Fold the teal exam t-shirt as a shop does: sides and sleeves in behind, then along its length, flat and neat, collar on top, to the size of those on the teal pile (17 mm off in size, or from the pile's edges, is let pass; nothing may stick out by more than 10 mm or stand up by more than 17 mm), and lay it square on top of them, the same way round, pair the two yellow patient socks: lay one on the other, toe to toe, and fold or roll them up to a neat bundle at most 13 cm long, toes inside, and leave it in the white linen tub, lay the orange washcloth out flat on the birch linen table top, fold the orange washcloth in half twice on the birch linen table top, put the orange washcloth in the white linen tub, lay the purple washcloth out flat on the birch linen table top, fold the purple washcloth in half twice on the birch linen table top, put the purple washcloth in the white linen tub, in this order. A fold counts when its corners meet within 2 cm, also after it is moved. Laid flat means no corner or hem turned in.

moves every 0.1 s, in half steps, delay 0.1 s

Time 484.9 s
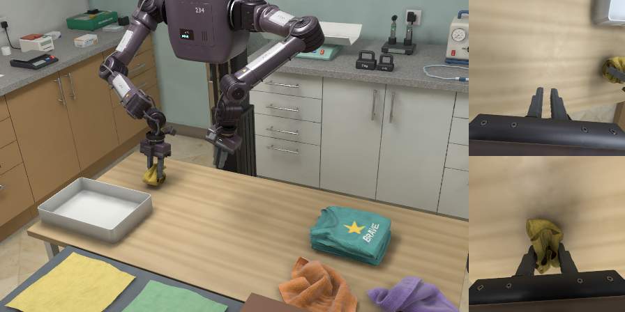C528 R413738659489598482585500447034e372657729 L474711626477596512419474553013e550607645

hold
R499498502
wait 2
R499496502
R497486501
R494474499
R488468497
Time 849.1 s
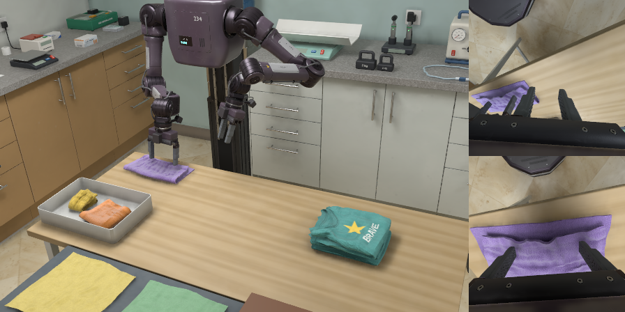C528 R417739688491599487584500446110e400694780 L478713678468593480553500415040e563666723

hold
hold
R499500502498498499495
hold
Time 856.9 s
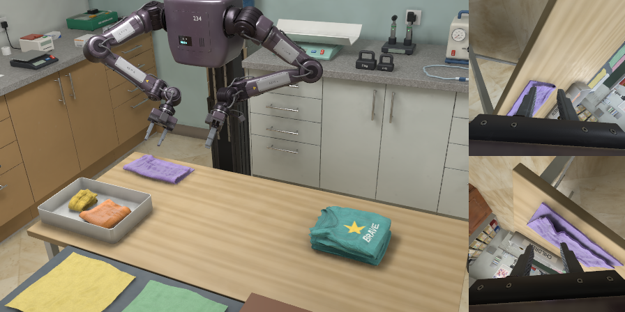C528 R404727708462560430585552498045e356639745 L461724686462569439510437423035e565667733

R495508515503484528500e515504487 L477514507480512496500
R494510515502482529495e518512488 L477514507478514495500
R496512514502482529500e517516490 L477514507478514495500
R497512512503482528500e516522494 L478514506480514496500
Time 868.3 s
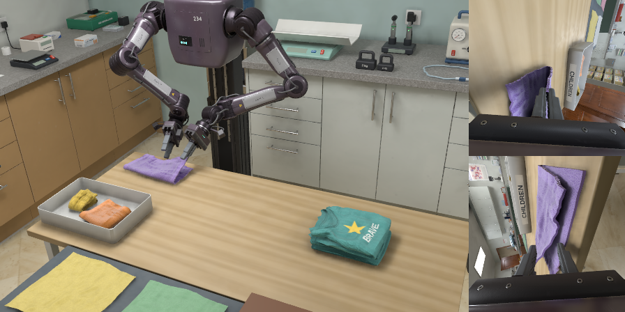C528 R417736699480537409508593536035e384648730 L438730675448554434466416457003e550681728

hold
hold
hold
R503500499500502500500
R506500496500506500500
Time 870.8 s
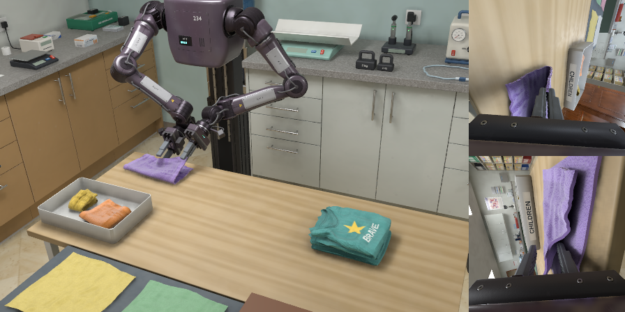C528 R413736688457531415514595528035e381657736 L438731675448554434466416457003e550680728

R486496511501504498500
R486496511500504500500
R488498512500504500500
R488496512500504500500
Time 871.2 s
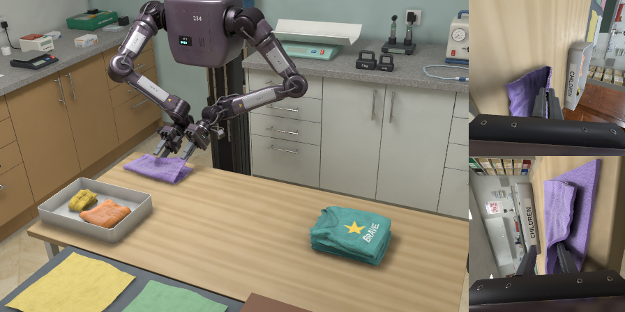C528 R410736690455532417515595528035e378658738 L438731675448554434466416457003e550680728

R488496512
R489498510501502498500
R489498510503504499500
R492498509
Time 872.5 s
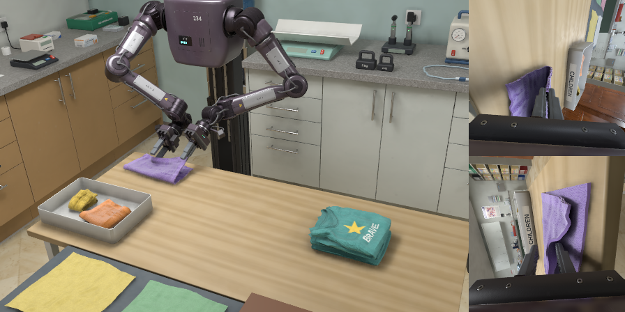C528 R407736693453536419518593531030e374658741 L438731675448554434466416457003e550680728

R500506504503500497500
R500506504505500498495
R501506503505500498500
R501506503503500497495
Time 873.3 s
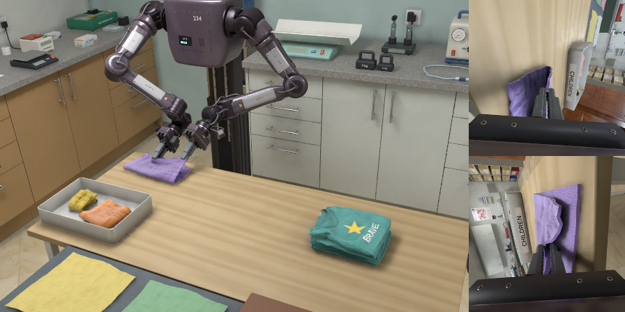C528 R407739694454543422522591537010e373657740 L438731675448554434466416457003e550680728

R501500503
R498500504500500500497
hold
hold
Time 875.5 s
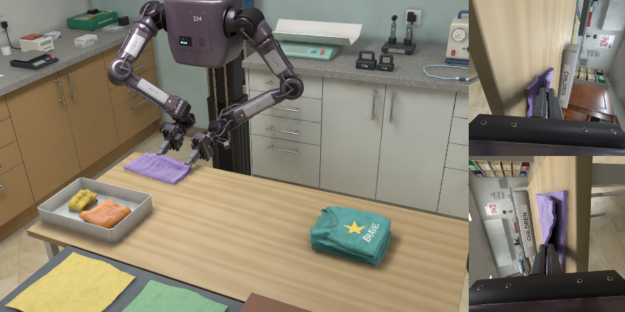C528 R410739701455533417516595528002e375663743 L441739678444533424481406473003e547684735

R500504504497498501500
hold
hold
hold
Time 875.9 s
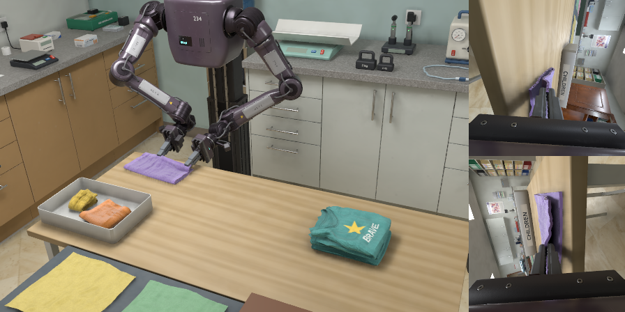C528 R411740701455531416515595527002e377664743 L441740678443531424482405475003e546684735

R499496502500502500513 L501496503500500500513
R499494502 L500492500
R499494502 L500492500
R498492499 L498492499
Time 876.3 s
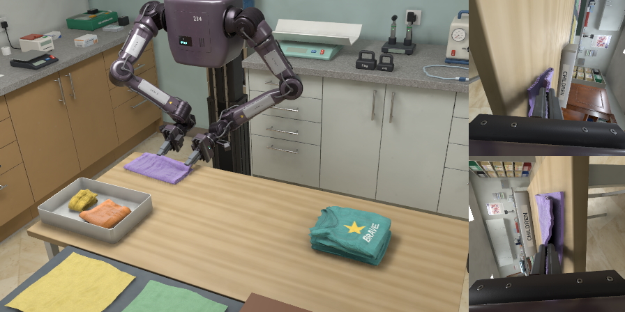C528 R411739701455531417515595527002e376664743 L441739678443531424482405475005e546684735

hold
hold
hold
hold
R503500508 L503498508
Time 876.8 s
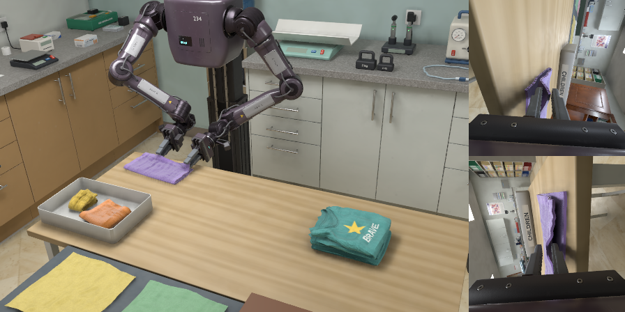C528 R410739701455531417515595527015e376664743 L440739678443531424482405475016e546684735

R506500511 L510498513
R507498514503500499500 L513498515
R506498516 L513498515501498498500
R505500518503500499500 L515500515
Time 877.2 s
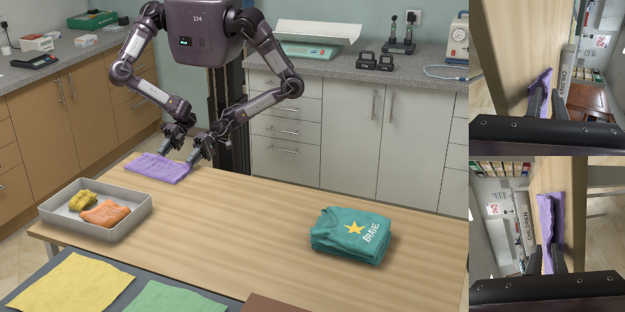C528 R412738703455532417515595528015e375665744 L443738680443531424482405475016e548683735

R505500518 L517500516501500498500
R505498518503498497500 L518498519503502499500
R506498516506498496500 L518496519503502497500
R504496515508498497500 L517494516504502495500e518484488
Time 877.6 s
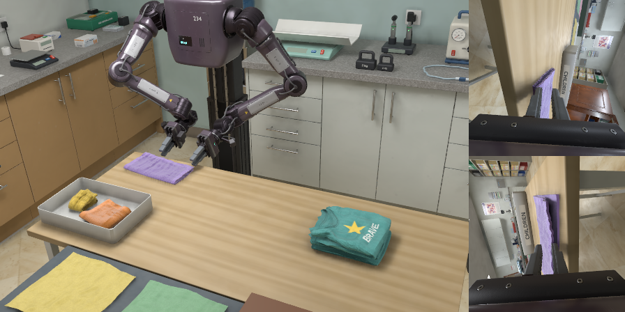C528 R413738706456535417517594531015e374666746 L447738683444534424480406473016e551681736

R504492517509498495500 L516492513504502495500
R503490514509498495500 L517490512504502495500
R501490513508498497500 L514490513506502496500
R501488512506498496500 L513490510503502497500
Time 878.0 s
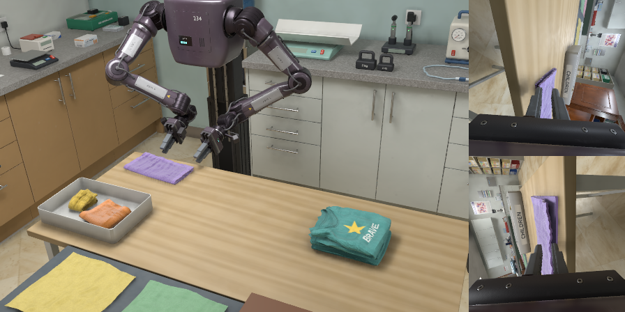C528 R414737709458542419519591537015e371665747 L450737686444538427476408470016e555678735

R502490510503498497500 L511490509503502499500
R499494506503498499500
hold
hold
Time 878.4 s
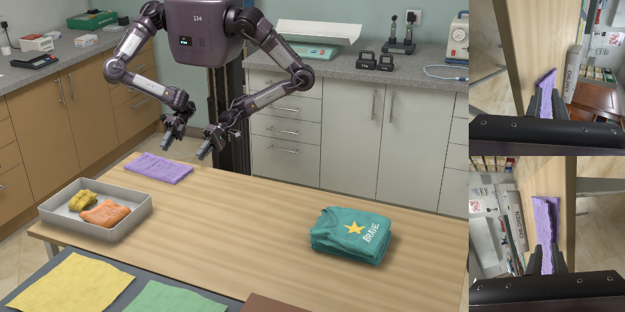C528 R414735710460545420520589541015e368664749 L452735687443540428475408468016e558675734

hold
B500501500
B496508500
B488521500
B481534500
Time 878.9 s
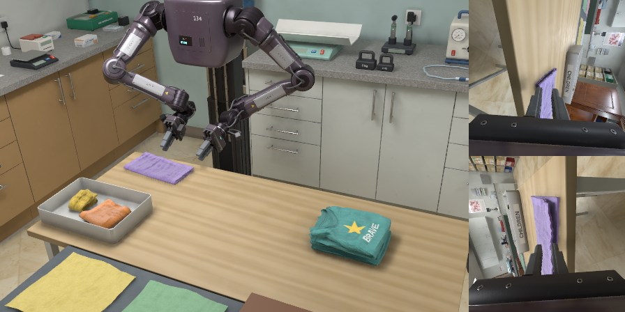C528 R414736710460545420520589541015e369663748 L453735687444540428475409468016e559675734

B476543500
B474546500
B476543500
B482534500
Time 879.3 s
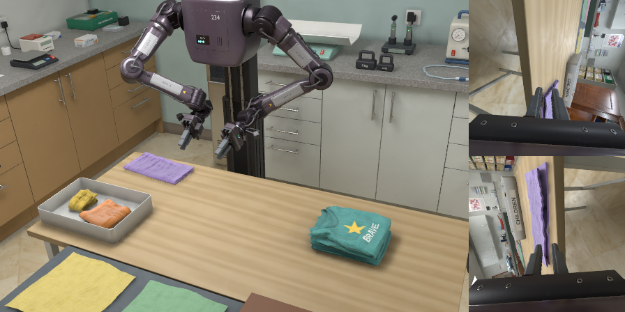C528 R436735711460545420520589540015e390664749 L474735688443540428475408468016e579675734

B489521500
R488502501
hold
hold
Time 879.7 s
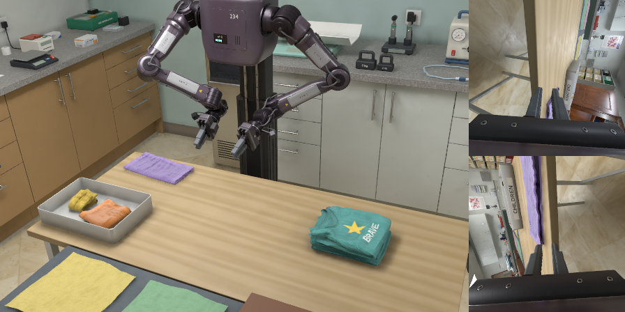C528 R448735711460545420520589541015e401663749 L486735687443540428476408468016e591675734

hold
hold
hold
hold
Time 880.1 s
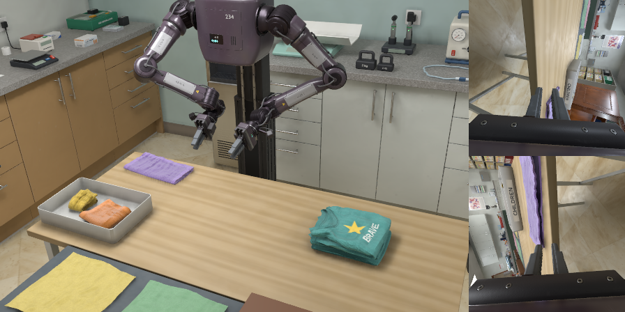C528 R446736711460545420520589540015e400663749 L484735687444540428475408468016e590675734

hold
hold
R488490501506500496540 L502494501501500498534
R481480498511502494540 L509488500503502497500
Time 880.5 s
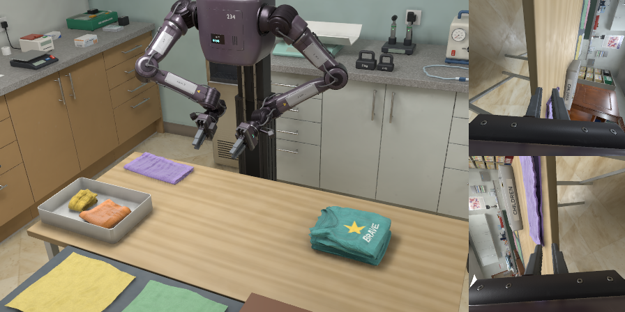C528 R447736711460545420520589541015e401663749 L485735687443540428475408468016e590675734

R473478497514502493540 L512484497503502497500
R469478497516502489540 L511482496503502497500
R464474493518502488537 L513480495504502495500
R460474491520502489500 L515480496504502495500
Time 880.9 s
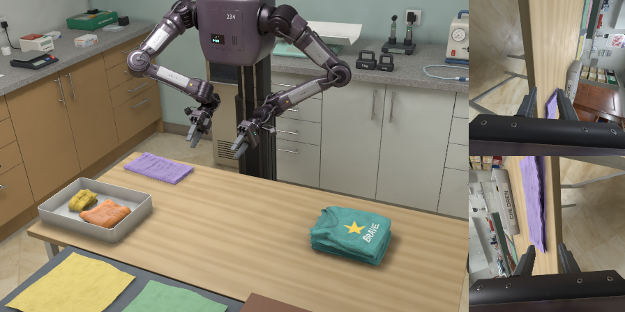C528 R441731710462556426526583549047e392657752 L487732686443543430473410466042e594671731

R458478492521502487500 L515478496506502496500
R456480492523504488500 L516476494506502496500
R452484490525504487500 L518474493504502495500
R448490490526504485500e469386497 L518476495505502493500
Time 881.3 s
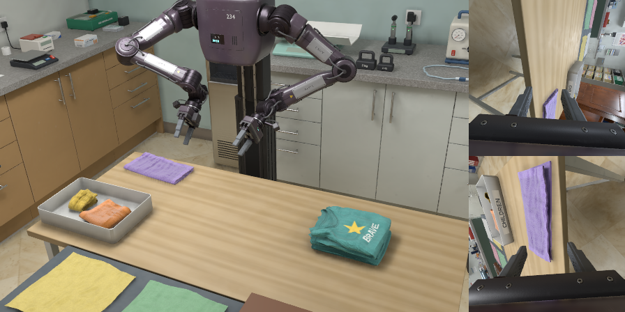C528 R432726707467570437534571561069e383644754 L490728684444548433469412463050e598665727

R444494489524504484500 L518474493507502494500
R442500488526504485500 L518472493507502494500
R435506485526504485500 L518474495507502494500
R430510480526504485500 L518474493505502493500
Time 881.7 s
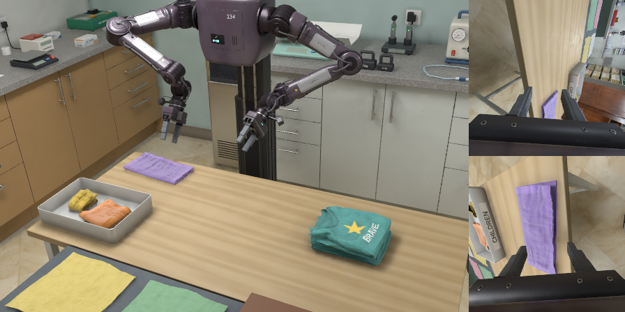C528 R420725704474584453543554572069e376624758 L495722683445554436464416459050e602656722

R430512480524504484500 L518474493505502493500
R433512479524504484500e493486512 L518476493506502496500
R440514483523504486500e502488495 L518476493506502496500
R452516485523504488500e506502485 L518476493505502493500
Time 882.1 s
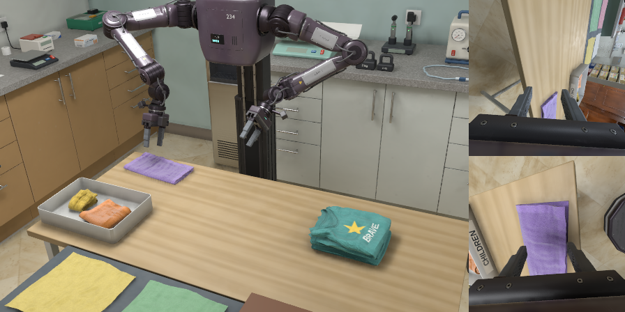C528 R404728700483594471551534579069e372620764 L499717681447559440460419456050e605644715

R466520492523504488500e510510476 L516476494504504495500
R479522497521502487500 L515478496506502496500
R487524499518500488500 L515480496506502496500
R493528501516500489500 L512482497503502497500
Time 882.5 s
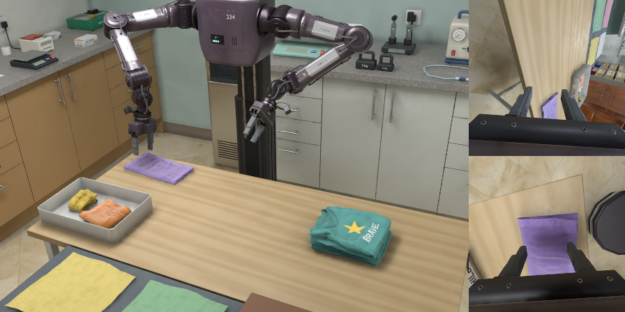C528 R396732697492599488555515582069e374621761 L502712679448564443457423453050e605630708

R497532503515500491500 L512484499503502497500
R497528503512500492500 L510486498
R499516502 L506492501501500498500
R501504503
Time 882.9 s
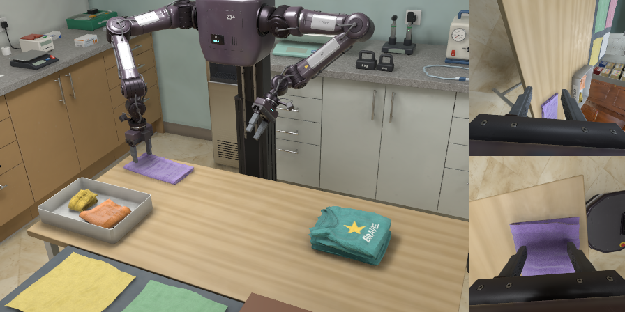C528 R395739697500600499556501583069e378625755 L505709677449566446454425452050e604619704

R500498504500500500500
hold
hold
R500504500
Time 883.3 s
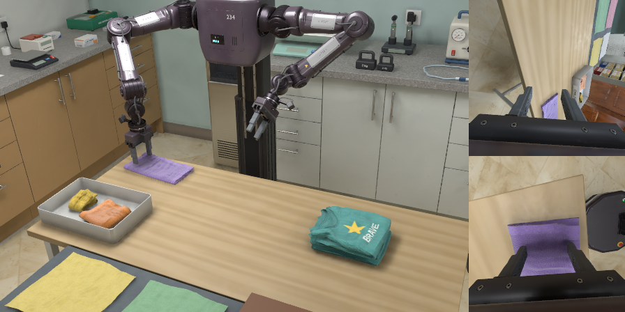C528 R395740697500600500556500583069e378626755 L505708677449567446454426451050e604618704

R500508500
R499510502
R499512502
R501512503500502500500
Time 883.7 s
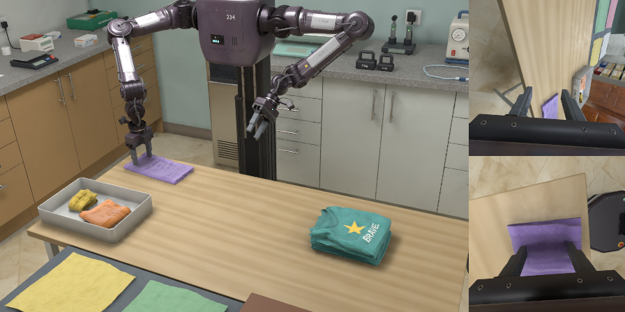C528 R395741697500600500556500583069e378627754 L505709677449567446454426451050e604618704

R501512503
R501510503
R499508502
R499506502
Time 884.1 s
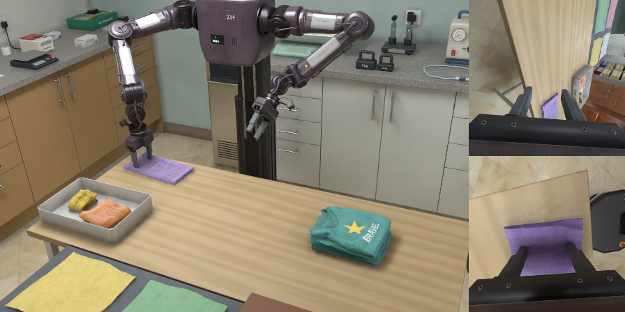C528 R395744697500600500556500583069e379629754 L505709677449567446454426451050e604618704

hold
hold
hold
hold
R495504507499498502500 L499498502
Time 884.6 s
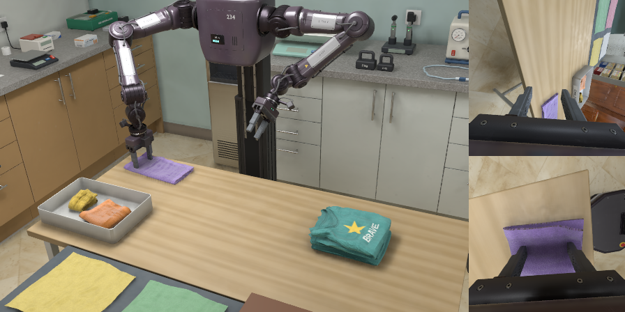C528 R395744697500600500556500583069e379629753 L505709677449567446454426451050e604619704

R490504509
R485506513500498500500
R481506518
R478506521500496500500
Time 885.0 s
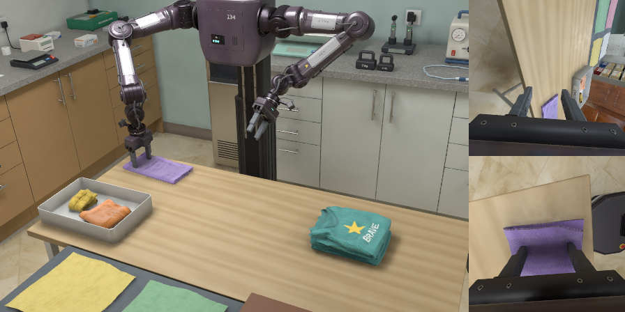C528 R393744698500600500555500584069e378629754 L505708677449567446454426451050e604618704

R477506523e495492507
R477506523502496501500e497496503
R477508523502496501500
R475508526501496503500
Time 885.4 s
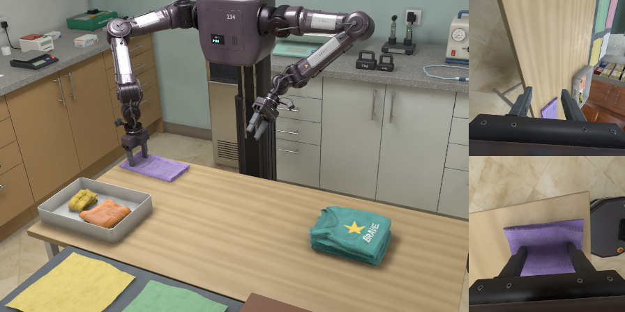C528 R389744701500600500553500585069e377627757 L505709677449567446454426451050e604619704

R475506528501496503500
R477506527502496501500e490510524
R475508526500496500500e489512526
R475508526500496500500e491508520
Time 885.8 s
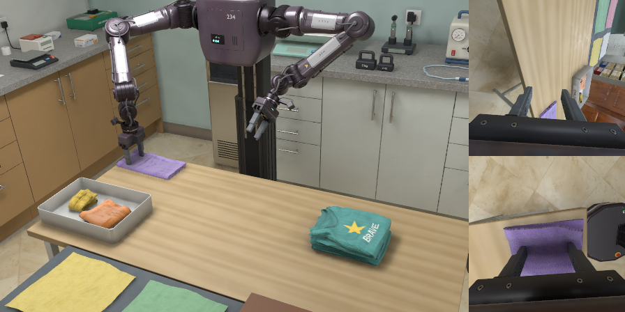C528 R385744705500600500550500587069e374627761 L505708677449567446454426451050e604619704

R478506525502496501500
R481506522
R482508521502498501500
R483506519
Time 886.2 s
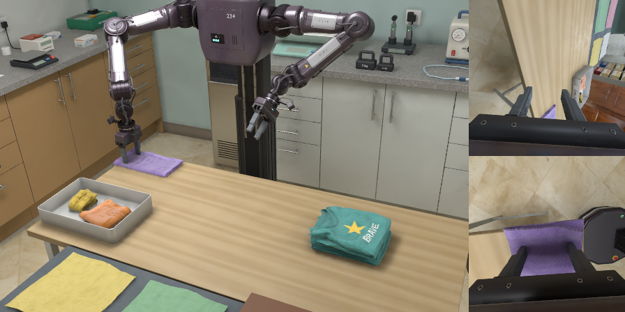C528 R381744708500600500548500588069e372627765 L505709677449567446454426451050e604619704

R485506520500498500500
hold
hold
hold
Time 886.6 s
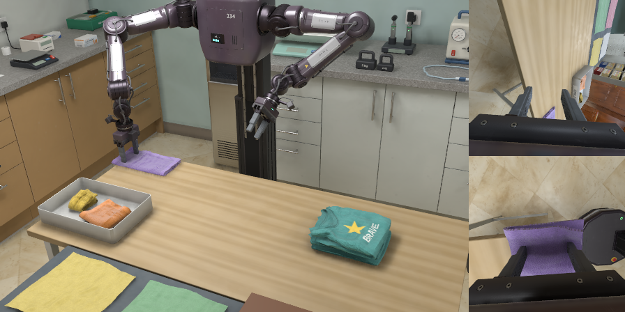C528 R379744710500600499547500588069e371627768 L505708677449567446454426451050e604619704

R497496507
R497486507
R498478505
R500476504
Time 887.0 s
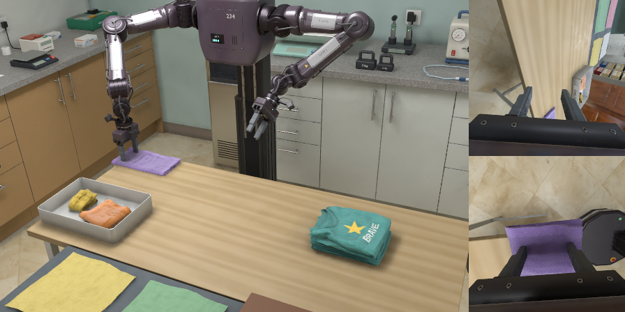C528 R379742711500600500547500588069e371626768 L505708677449567446454426451050e604619704

R501484503
hold
hold
hold
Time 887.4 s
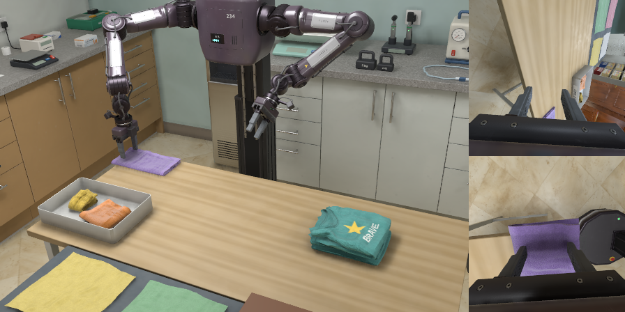C528 R379740711500600500547500588069e370625769 L505708677449567446454426451050e604619704

R496490509497504503495
R491480516492510503500
R488476517489514504500e485502544
R488476519489514504500e486502546
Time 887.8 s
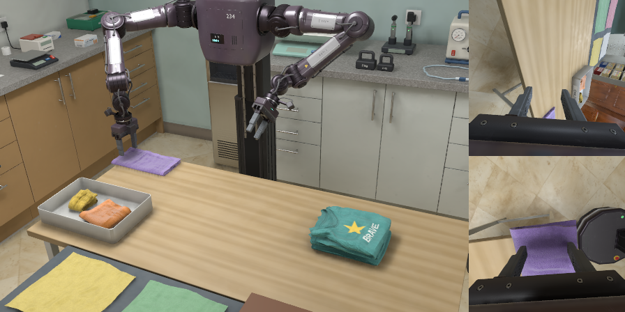C528 R377737712498600496551504586069e369624773 L505708677449567446454426451050e604619704

R488476519489516504500e489496545
R487476516488516503495
R490482518488516503500
R493486516488518503495
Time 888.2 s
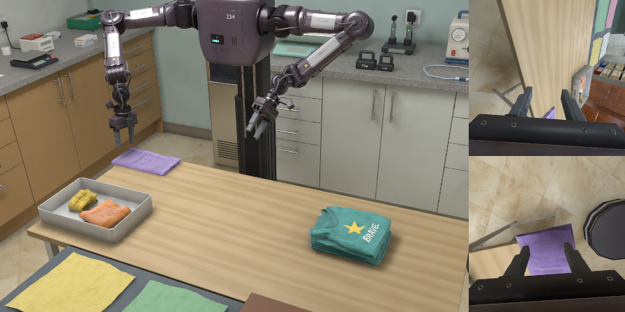C528 R374732716494599488561513578059e366623785 L505708677449567446454426451050e604618704

R495488515487520501500
R497492516486520498495
R499494517486522498500
R499494517486522498495
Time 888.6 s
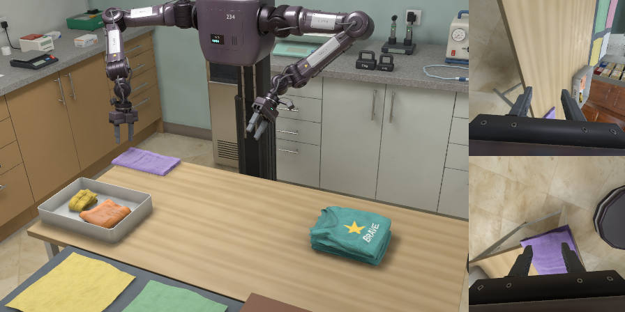C528 R373730719491597479572521566049e365623795 L505708677449567446454426451050e604618704

R501494518484522497500
R503494519484522497497
R503494519484524497500
R503494519482524496500
